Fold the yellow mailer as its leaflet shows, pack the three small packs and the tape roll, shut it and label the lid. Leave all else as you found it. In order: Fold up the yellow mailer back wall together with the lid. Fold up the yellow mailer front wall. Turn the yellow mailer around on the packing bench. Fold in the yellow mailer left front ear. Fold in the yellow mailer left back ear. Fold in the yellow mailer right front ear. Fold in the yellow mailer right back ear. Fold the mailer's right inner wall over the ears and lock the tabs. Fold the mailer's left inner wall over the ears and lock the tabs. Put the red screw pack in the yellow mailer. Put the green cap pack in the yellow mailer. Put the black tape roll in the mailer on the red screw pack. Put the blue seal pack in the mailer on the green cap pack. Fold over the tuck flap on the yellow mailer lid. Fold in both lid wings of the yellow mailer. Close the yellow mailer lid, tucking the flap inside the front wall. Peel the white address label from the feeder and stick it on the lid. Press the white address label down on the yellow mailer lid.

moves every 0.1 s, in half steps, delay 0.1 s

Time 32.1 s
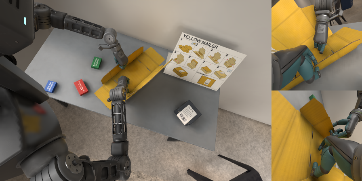C569 R516726339552584512476501597030t516516607i516579608m506544575r490540566e502685220 L501715370501600500428501570000t517466607i520452607m506456567r490459558e398649396

R497440483 L492488479501486501500m500500497r500499498
R501404482499500501500t498503500i500495500m500500499r500500499 L494492462501472501500i506521480m500499498
R500392476t497509499i501488498m500500497r500500498 L497498448500464500500
R499392472497502503500t498513498i502484496r500500497 L498502443500462500500
R497394470499502504500t499512498i502487496m500500497r500500497 L496502442500462500500e499502499
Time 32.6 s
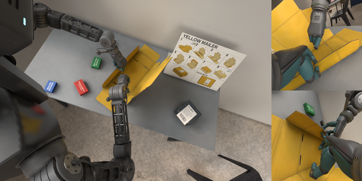C569 R515707333551585510476503597028t517517608i516577609m506544573r490540565e508681218 L499713361500600500416500554000t517466607i520452607m506455563r490458556e395649397

R500394470499500504500t499496500i500503499m500500502r500500502 L499502442500462500500
R504394469497500506500i499508501 L505500442500462500500
R506396467499500507500 L508502442499462501500
R507398466496502510500 L509500443500462500500
R511398464496502513500 L508502445500462500500
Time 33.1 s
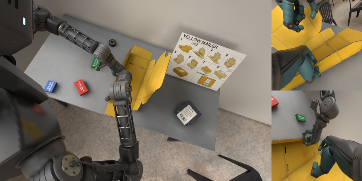C569 R515679325547588509476502597029t516516607i516577608m506544574r490540566e516674220 L500714346500600500403500524000t517466607i520452607m506455563r490458556e398655394

R523398467495502520500 L511502444500462500500
R536402467493502526500 L515500446501462501500
R557410479489502536500 L519500444501462501500
R570420492489502544500 L521500445500462500500e549534456
R552448499493502534500e527464530 L521502448500462500500
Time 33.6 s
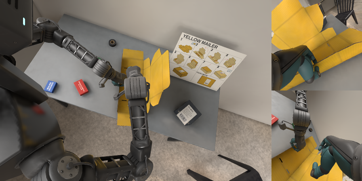C569 R523654317525597503477503597030t516516607i516578608m506544574r490540566e525664229 L503714331500600500400500490000t517466607i520452607m506455563r490458556e408665383

R521480501 L522502450500462500500
R501500499499500501500 L521504448499462501500t503483487i506521479m500500499r500499500
L522504450500462500500
L528508452501462501500
L528510455501464501500
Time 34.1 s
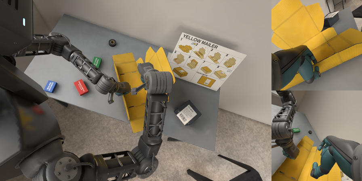C569 R527649317514599500477503597030t516516607i516578608m506544574r490540566e527661230 L509714319501600500410501457000t517466607i520452607m506455563r490457556e421673367

L517508470500476500500
L505504488
hold
hold
L500500500500500500500
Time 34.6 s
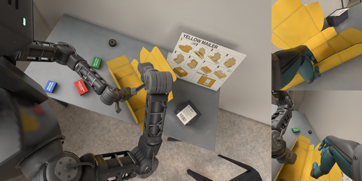C569 R527649317514599500477503597030t516516607i516578608m506544574r490540566e527661230 L513715313501600500417501445000t517466607i520452607m506455563r490457556e425675361

hold
hold
hold
R506546500 L499502501t503483490i505520481
R513592501 L499502501500500503500t501492496i502510493
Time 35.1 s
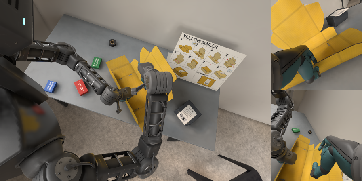C569 R528652317514599501477503597030t516516607i516578608m506544574r490540566e526663228 L513715313501600500417501445000t517466607i520452607m506455563r490457556e424675361

R513618501500498500500 Lt500501500i500499500
R513614501 L499498501t500503500i499498501
R514614499 L499480501t500505501i499496501
R514614499 L501460501t500512499i498482500m500500502r500501503
R516614501500498500500 L501446499t499518502i497477499m500501507r500502506
